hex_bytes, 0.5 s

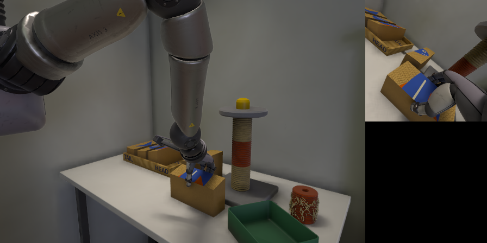R 34 275 607, -14 97 21, 65 -7 76, 48, tips 14 10 105, 17 71 105, 3 71 105, -11 71 102. Base. Camera 1090, 0 17 98, 100 1 0

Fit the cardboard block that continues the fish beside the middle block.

CBB8526DD76A818A7D8F67E06E384F7FD8A981A80385B8187F583D809800800800
